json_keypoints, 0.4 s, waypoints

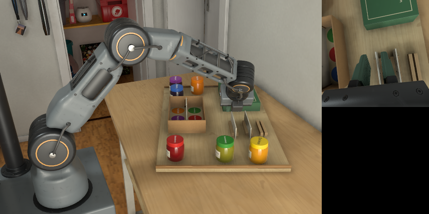R 626 72 87, 25 57 -78, 92 -40 0, 24. Camera 77 -798 613, 29 84 -46, 94 -35 -4
{"arm": {"points": [595.9, 3.0, 180.7, 605.8, 80.8, 87.2, 646.1, 63.2, 87.2]}}

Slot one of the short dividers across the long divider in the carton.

{"arm": {"points": [596.3, 3.7, 146.7, 610.9, 79.5, 53.2, 642.0, 65.9, 53.2]}}
